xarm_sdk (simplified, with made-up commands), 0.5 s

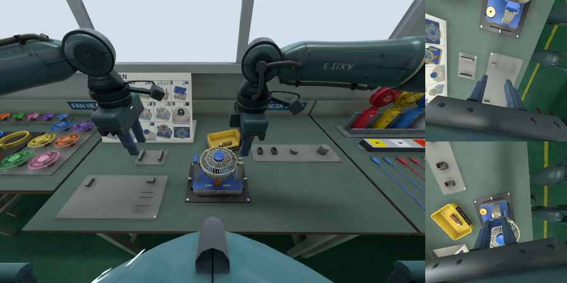R 386 -84 180, 0 -1 -100, -100 1 0, 23. L 386 198 192, 0 0 -100, -100 0 0, 38. Base. Head 0 42. Camera 113 0 448, 74 0 -67, 0 -100 0
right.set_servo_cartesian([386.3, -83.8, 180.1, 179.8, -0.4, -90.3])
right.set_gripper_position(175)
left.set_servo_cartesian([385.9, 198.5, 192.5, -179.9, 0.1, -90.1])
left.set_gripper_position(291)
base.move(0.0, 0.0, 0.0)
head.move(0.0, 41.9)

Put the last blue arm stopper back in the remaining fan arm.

right.set_servo_cartesian([386.2, -83.6, 149.5, 179.8, -0.4, -90.8])
right.set_gripper_position(91)
left.set_servo_cartesian([386.0, 198.3, 192.5, -180.0, 0.2, -90.1])
base.move(-0.1, 0.1, 0.0)
head.move(-0.1, 41.8)
